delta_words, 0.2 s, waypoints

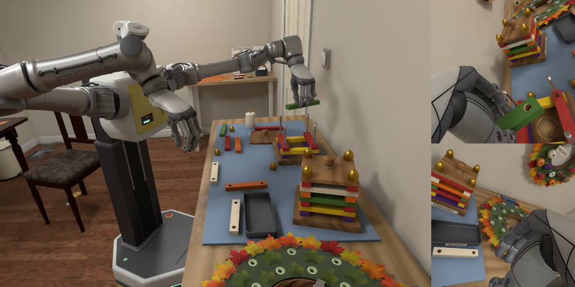R -105 298 668, 0 100 0, 78 0 -62, 30, tips 15 27 134, 25 73 135, 7 74 135, -11 74 132. L 308 339 1067, 0 100 0, -30 0 95, 19, tips 16 -33 134, 25 -68 135, 7 -68 135, -11 -67 132. Base. Camera 558, -3 42 91, 100 8 0

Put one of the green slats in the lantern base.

R right 0 close 1t500500500i500499500 L left 12 up 1 near 36 cw 10 close 15t502479492i498512496m500505498r500505498 B500500500
